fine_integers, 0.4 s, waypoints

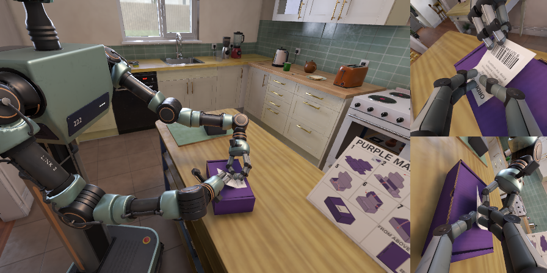R 579 -30 961, 34 84 -43, 58 17 80, 0, tips 0 -9 145, 12 6 147, -12 6 146. L 641 21 942, -1 -82 -57, -86 30 -42, 3, tips 0 10 145, 12 -10 147, -12 -10 146. Base. Camera 555 -568 1473, -7 85 -52, 99 10 3
57936,-2996,96127,-11088,-23664,-16490,0,0,-947,14543,1151,623,14678,-1152,567,14647,64054,2145,94247,11888,-21197,11055,253,0,956,14480,1152,-965,14651,-1151,-1049,14623,0,0,0

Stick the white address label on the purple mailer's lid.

58044,-3027,96032,-11074,-23677,-16485,1881,0,-2071,14554,1152,1614,14670,-1152,1534,14640,64054,2316,93290,11967,-21209,10810,503,0,1353,14682,1151,-1121,14569,-1151,-1067,14589,5,-16,-10
